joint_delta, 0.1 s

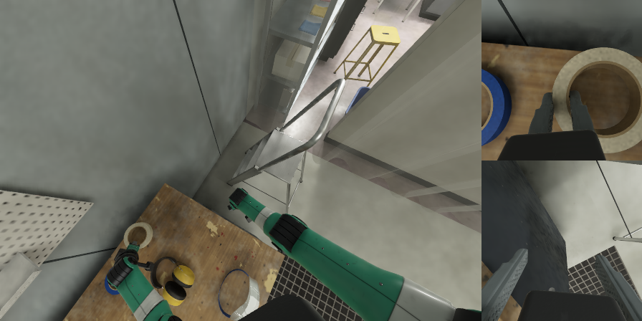R joints -24 31 25 0 -56 24, 331 -55 -13, 0 0 -100, 0 -100 0, 80. L joints 30 13 65 -9 -49 21, 365 448 50, 35 35 -87, 72 -69 2, 18. Torso joints 535. Camera 251 -24 846, 33 -15 -93, -43 -90 0

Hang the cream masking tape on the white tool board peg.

R500500499500501500500 L507406703502504520482
